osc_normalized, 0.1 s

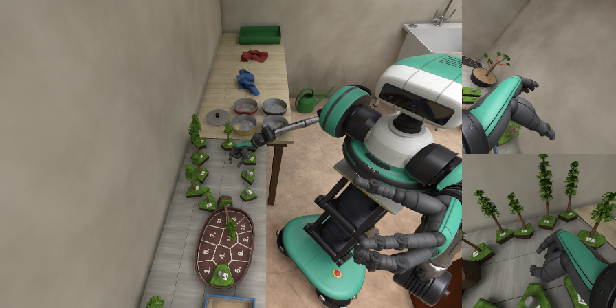R 357 -481 78, 64 27 -72, 38 -93 -1, 18, tips 15 24 124, 15 70 126, 7 43 74, -10 40 66, -22 39 59. L 523 131 682, 61 -79 -2, -79 -60 -13, 96, tips 15 12 123, 21 -106 124, 4 -106 125, -13 -107 122, -28 -104 102. Base. Camera 763 171 1001, -34 -58 -74, -83 56 -5

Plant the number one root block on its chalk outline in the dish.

[0.069, -0.117, 0.003, 0.003, -0.001, -0.079, 0.63, 0.000, 0.000, 0.000, 0.000, 0.000, 0.000, 0.000, 0.000, 0.000, 0.000, 0.000, 0.000, 0.000, 0.000, 0.000, 0.000, 0.000, 0.000, 0.000, 0.000, 0.000, -1.00, 0.000, 0.000, 0.000, 0.000, 0.000, 0.000, 0.000, 0.000, 0.000, 0.000, 0.000, 0.000, 0.000, 0.000, 0.000, 0.000, 0.000, 0.000]
